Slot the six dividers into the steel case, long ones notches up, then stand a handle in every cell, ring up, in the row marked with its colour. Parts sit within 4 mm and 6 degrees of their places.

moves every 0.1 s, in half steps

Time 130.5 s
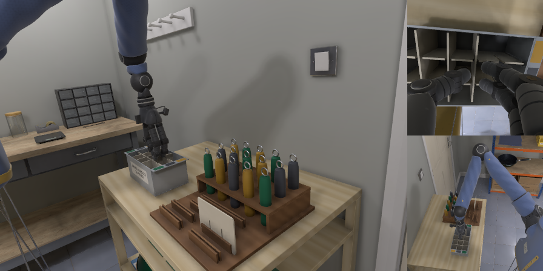C515 R448575472505600494561492421014t500481677i515519678m485518678e469421396

R496478499i500502502
R499454496500502500500
R505438483500508500500i500498500
R513434466500514500500i500496499
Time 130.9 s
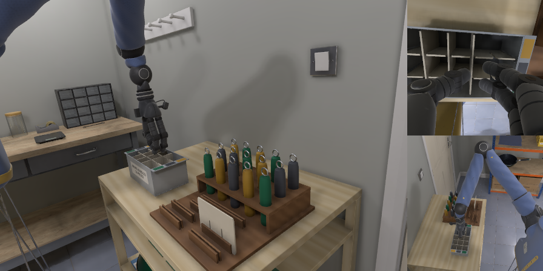C515 R449567470505600494559492420015t500481677i515521680m485518678e466417390

R529450441500524500500e491502405
R540472424500532500500i500498499e498524393
R545488419499538501500e498534395
R544496420497540500500e498538404
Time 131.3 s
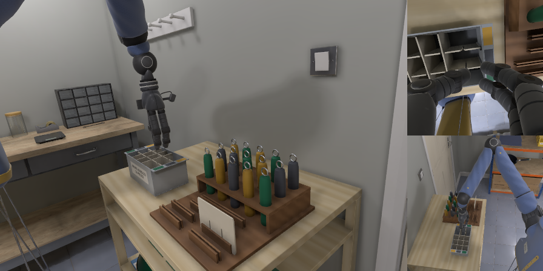C515 R457560456503600494540493409014t500481677i515517678m485518678e464420367

R540498424499538499500
R537498427499538499500
R537498427499540499500
R537498430497538500500e483526431
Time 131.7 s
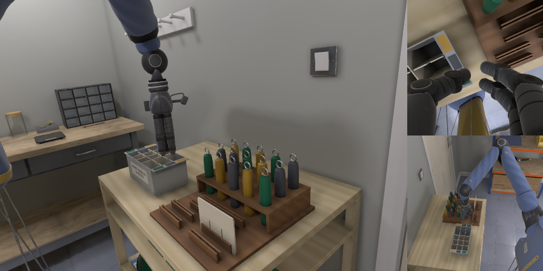C515 R466560439501600494512494401014t500481677i515517678m485518678e462429346

R538500431497538500500e476510438
R537500433497538497500e474500447
R537502430497538497500e472500448
R537504430499540499500e473512444
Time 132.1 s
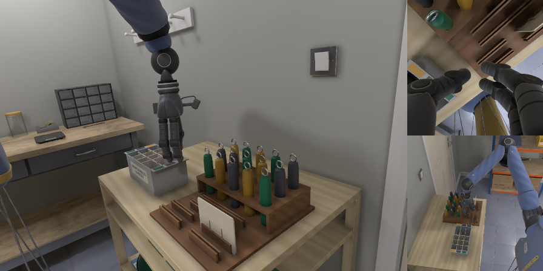C515 R474561424499600493483493402014t500481677i515517678m485518678e456430333

R535508429499540499500e472504451
R537508427499538499500e472500457
R538508426499538499500e475514451
R538510426499538499500e478528448
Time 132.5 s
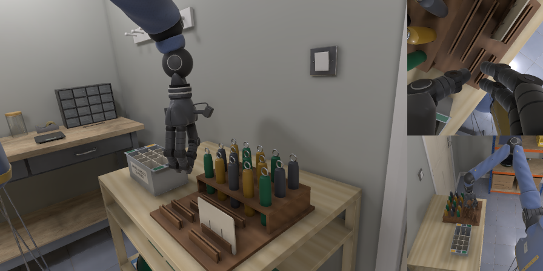C515 R483563409496600494455493411014t500481677i515517678m485518678e449432321

R540512424499540499500e476526452
R541512423499540499500e475516459
R541512420499538499500e474506464
R541510420499534499500
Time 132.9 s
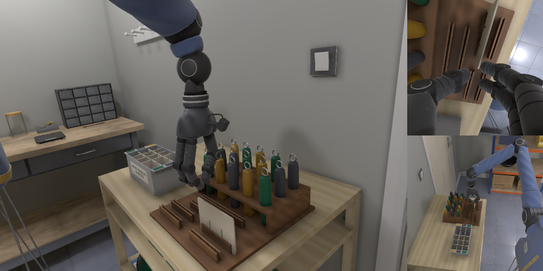C515 R492567392495600496431493428014t500481677i515517678m485518678e443435311

R534508433499528499500
R523506450499520499500
R511500474499510499500
hold
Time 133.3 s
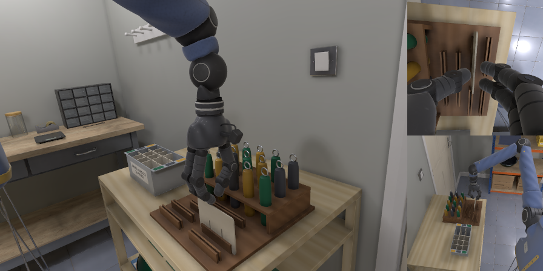C515 R498569381494600497421493439014t500481677i515517678m485518678e439434308

R497496500
hold
R497500500
R497510500
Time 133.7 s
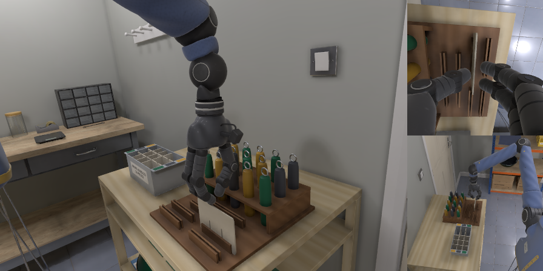C515 R498569381494600496421493439014t500481677i515517678m485518678e439434308

R494522500
R496528499
R497530500
R497526500
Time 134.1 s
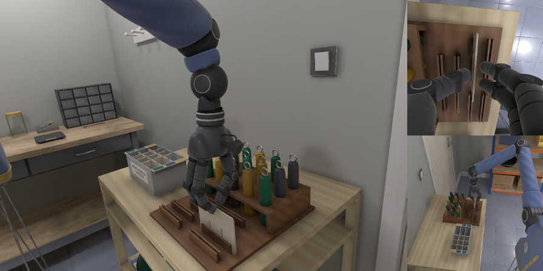C515 R498575381494600496421493439014t500481677i515517678m485518678e441438308

R497518500
R497508500
hold
hold
